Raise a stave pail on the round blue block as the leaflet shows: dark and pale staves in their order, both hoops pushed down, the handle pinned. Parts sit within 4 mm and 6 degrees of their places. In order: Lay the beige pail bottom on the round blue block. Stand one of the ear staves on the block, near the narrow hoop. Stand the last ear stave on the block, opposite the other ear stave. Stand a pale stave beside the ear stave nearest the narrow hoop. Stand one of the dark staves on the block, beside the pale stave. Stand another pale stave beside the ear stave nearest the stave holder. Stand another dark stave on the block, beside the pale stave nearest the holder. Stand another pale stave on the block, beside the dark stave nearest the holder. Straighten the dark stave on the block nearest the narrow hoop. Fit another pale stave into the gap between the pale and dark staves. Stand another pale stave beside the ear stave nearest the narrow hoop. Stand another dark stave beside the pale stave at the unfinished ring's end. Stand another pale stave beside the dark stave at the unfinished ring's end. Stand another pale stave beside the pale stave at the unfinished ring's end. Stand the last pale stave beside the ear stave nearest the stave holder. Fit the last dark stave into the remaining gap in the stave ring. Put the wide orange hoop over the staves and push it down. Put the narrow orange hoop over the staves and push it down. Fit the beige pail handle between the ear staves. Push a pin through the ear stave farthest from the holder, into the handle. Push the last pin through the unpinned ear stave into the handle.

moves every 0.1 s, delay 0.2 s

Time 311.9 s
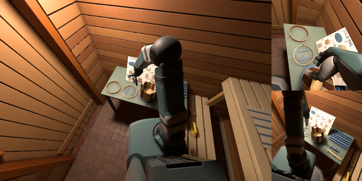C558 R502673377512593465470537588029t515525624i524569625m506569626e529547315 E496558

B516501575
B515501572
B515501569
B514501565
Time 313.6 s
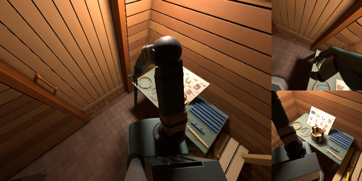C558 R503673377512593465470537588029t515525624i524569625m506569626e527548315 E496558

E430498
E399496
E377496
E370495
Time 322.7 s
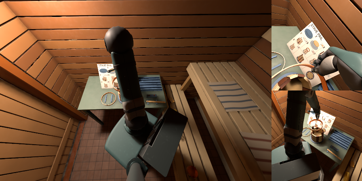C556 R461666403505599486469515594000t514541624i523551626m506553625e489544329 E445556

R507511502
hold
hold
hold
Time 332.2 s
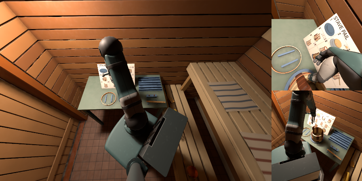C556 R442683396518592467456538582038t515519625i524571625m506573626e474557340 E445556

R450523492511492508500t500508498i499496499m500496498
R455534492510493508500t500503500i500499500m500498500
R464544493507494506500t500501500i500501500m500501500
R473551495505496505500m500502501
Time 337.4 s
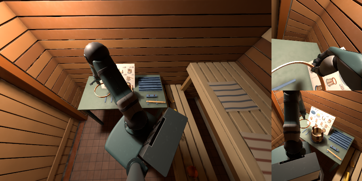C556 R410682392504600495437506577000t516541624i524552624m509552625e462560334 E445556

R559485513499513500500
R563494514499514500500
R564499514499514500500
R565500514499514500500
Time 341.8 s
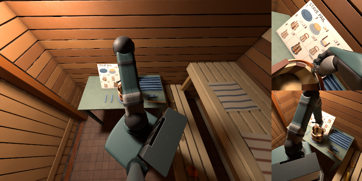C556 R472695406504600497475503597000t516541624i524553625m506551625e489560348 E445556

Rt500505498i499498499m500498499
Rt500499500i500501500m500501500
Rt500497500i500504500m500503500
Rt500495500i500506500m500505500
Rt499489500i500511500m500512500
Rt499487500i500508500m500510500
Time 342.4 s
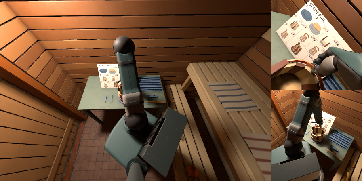C556 R472695406503600498475503597000t516539624i524554625m506553625e489560348 E445556

Rt499488500
Rt499491500
Rt500500501
Rt500504500
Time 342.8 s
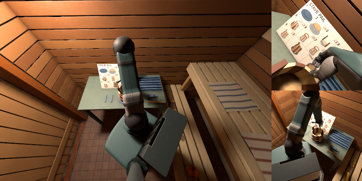C556 R472695406504600497474503597023t515526624i524564625m506564625e489560348 E445556

Rt500505500
hold
hold
R499498499495500499500t500488500i500513500m500513500
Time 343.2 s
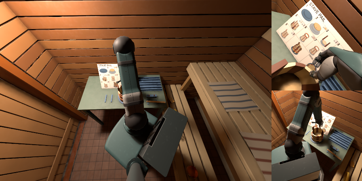C556 R472695406504600497474503597021t515528624i524564625m506564625e489560348 E445556

R498496499490500498500t500484500i500516500m500516500
R497494499483500497500
R496492498478500495500
R496491498475500495500
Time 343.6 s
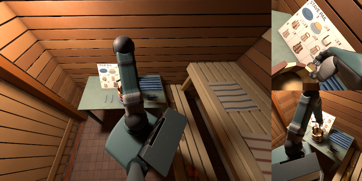C556 R472695405505599490475511596038t515521624i524574625m506574625e489560347 E445556

R496491498475500494500
R497493497478500495500
R498496497482500496500
R499505495490500498500
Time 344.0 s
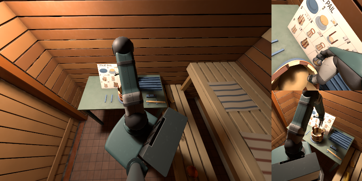C556 R471691403512589456477545586052t515513624i524580625m506580625e487562349 E445556

R500512494496499499500
R501513495
R501511498500500500500
R500508500
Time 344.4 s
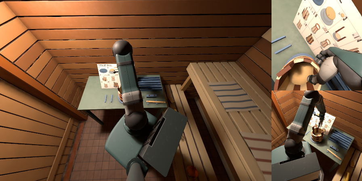C556 R470692400516580442479560577052t515513624i524580625m506580625e486567352 E445556

R500507500
hold
R500501500
hold
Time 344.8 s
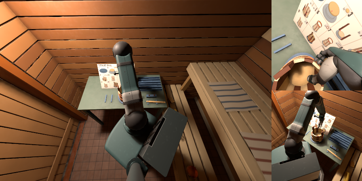C556 R470696400516580442479560577052t515513624i524580625m506580625e486569354 E445556

Ri500502500
R500499500
R500492502
R499483503t500505500i500496500m500495500
R499472504
R499464504t500505500m500495500
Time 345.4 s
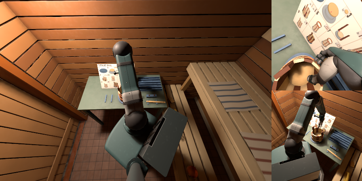C556 R470694400516580442479560577052t515513624i524581625m506580625e486569353 E445556

R499467503t500504500i500495500m500496500
R500476501t500500501i500499500m501500500
R500488500t500506500i499497500m500497500
Rt500502500i500498500m500499500
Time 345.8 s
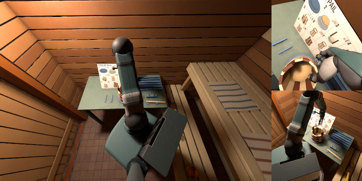C556 R470680402516580442478560577040t515519624i524574625m506574625e487562349 E445556

Rt500508498i500496499m500496499
Rt500499500i500499500m500500501
Rt500499500m500501500 B499500499
B495500489
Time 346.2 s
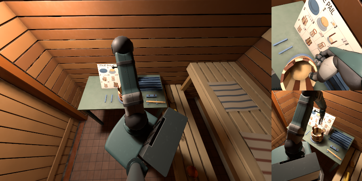C556 R470678402516580442479560577033t515524624i524571625m506572625e487560347 E445556

B489500472
R502499500 B482501455
R503499500 B478501445
Rm500499500 B477501446
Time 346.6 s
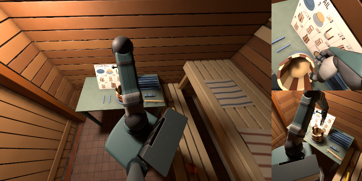C556 R470679402516580442479561577036t515522624i524572625m506573625e488560347 E445556

R500500500 B481501456
B488500472
R498500500 B495500493
R497501500 B495500515
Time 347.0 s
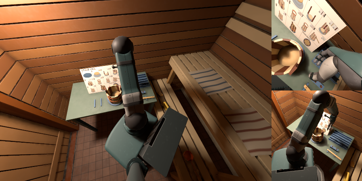C556 R470678402516580442478560577036t515521624i524572625m506572625e485560348 E445556

B491500533
R500499498 B488500541
B489500536
B494500520
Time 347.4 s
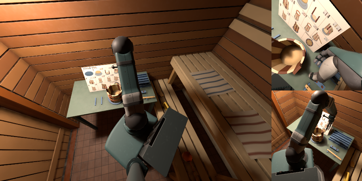C556 R470679402516580442479561577036t515521624i524572625m506572625e488560348 E445556

R499501502
hold
hold
hold
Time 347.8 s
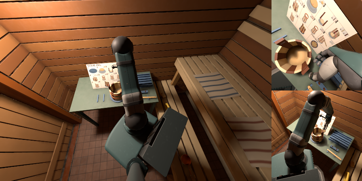C556 R470679402516580442479560577036t515521624i524572625m506572625e487560347 E445556

hold
hold
R508500498502500500500t500497500i500503500m500503500
R518499494505501501500
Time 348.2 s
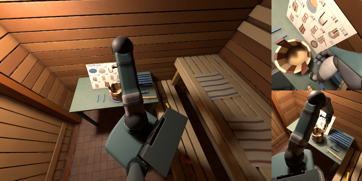C556 R470678402516580442479560577036t515521624i524572625m506572625e487560347 E445556

R532498489509501502500
R545499484512502501500
R553499482514503501500
R556499481515503499500
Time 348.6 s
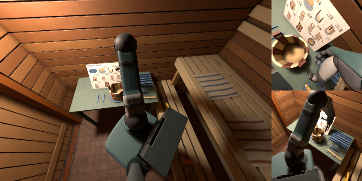C556 R480678399514585450478552583041t515519624i524575625m506575625e492555344 E445556

R557499481515504498500
R557499481515504497500
R557499481514505495500
R558500481514505494500
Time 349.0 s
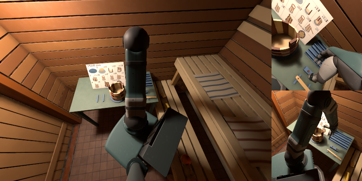C556 R504678392513595470484532593041t515519624i524575625m506575625e503546334 E445556

R558505482514506492500
R556512482513506491500
R551526484511506491500
R543539487508505492500
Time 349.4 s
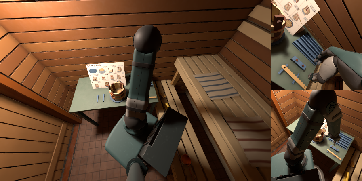C556 R528680385520597490495512599041t515519624i524575625m506575625e513543329 E445556

R529552491505504494500
R517560494503502496500
R508561497
R503557499
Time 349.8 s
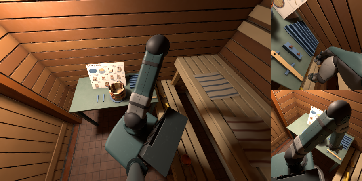C556 R543701380529596499502501600041t515519624i524575625m506575625e529562345 E445556

R501543500
R500527500
R499513499
hold
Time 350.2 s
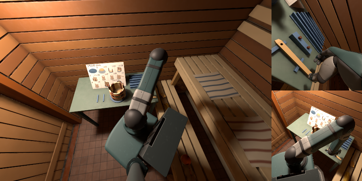C556 R544719380530595499502501600041t515519624i524575625m506575625e533578354 E445556

hold
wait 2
R499505501t500501500
R499511501t500506500i500498500m500498500
R499516501t500502500i500497500m500497500
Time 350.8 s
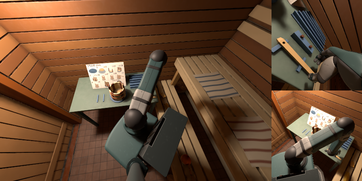C556 R544721380530595499502500600041t515519624i524575625m506575625e534581356 E445556

R498519501t500507499
R499517500t500499500i500501500m500501500
R499513500i500500501m500500501
R499507500
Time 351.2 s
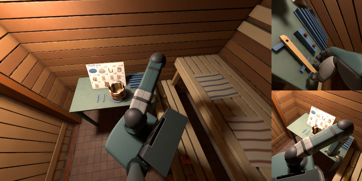C556 R544728380530596499502500600035t515522624i524573625m506573625e534588359 E445556

R500502500500500500500i500499500m500499500
hold
Rt500504500i500493499m500494499
Ri500495500m500495500
Rt500504500i500495500m500495500
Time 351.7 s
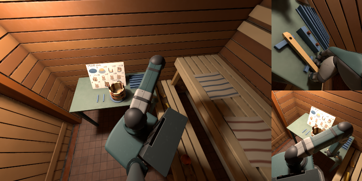C556 R544731380530596499502500600036t515521624i524573625m506573625e535592360 E445556

Rt500504500i500496500m500495500
Ri500495500m500495500
Rt500503500i500495500m500495500
Rt500504500i500495500m500495500
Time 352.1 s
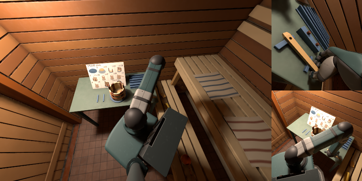C556 R544731380530596499502500600026t515526624i524567625m506567625e535592360 E445556

Rt500504500i500495500m500495500
Rt500504500i500495500m500495500
Rt500499500i500495500m500500499
Rt500505499i500498499m500498499
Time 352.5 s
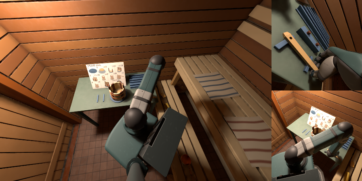C556 R544731380530596499502500600016t515529624i524560625m506561625e535592360 E445556

Rt501514496i499495498m500494497
Rt502523492i498492496m499490496
Rt502524491i498490496m499489495
Rt502523492i498489496m499489495
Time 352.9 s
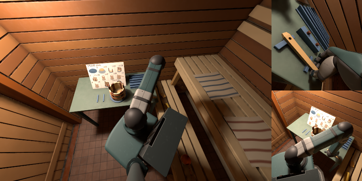C556 R544731380530596499502500600013t515531624i524559625m507559625e535592360 E445556

Ri498488496
hold
hold
R500492500
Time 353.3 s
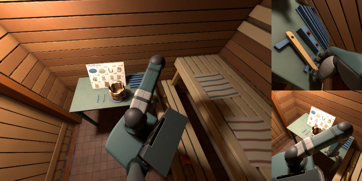C556 R544731380530596499502500600012t515532624i524559625m506559625e535592360 E445556

R500483500
R500476500
R500469500
R500457500
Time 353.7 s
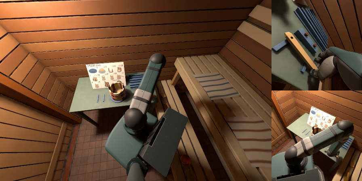C556 R544726380530596499502500600012t515532624i524559625m506559625e534588358 E445556

R500446500
R500441500
R500444500
R500458500
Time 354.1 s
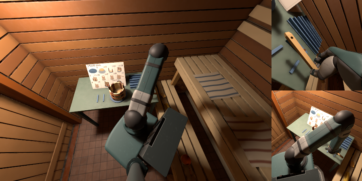C556 R544706380530595499502500600012t515532624i524559625m506559625e531570350 E445556

R500474500
R501488500
R501496500
hold
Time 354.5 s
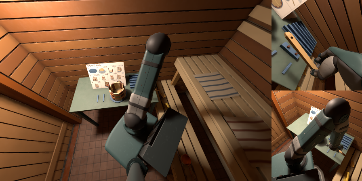C556 R544690381530596499502500600012t515532624i524559625m506559625e525552338 E445556

hold
R506496500500501500500
R513490500500503500500
R523483500500506500500
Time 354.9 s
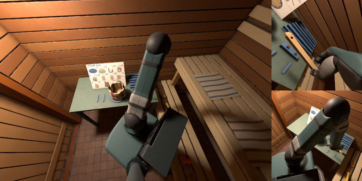C556 R544689380530596499502500600012t515532624i524559625m506559625e525551336 E445556

R531477500500508500500
R535474499500508500500
R535474499500508500500
R528480499500506500500
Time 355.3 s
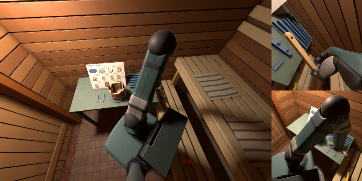C556 R555681381529596496511500599012t515532624i524559625m506559625e527547330 E445556

R519487499500504499500
R510494499
R504498499
hold
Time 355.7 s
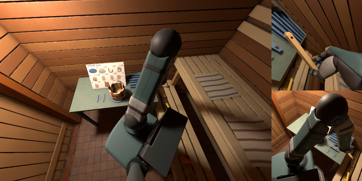C556 R565673380529596494519500598012t515532624i524559625m506559625e527543322 E445556

hold
B500500501
B500500507
B500500517
B500500530
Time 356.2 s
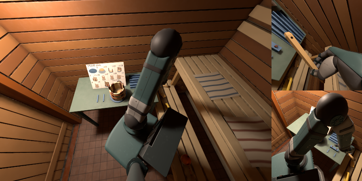C556 R565673380529595494519500598012t515532624i524559625m506559625e527543322 E445556

R499500501 B500500541
B500500551
R499500500 B500500560
R499500500500500500500 B500500567
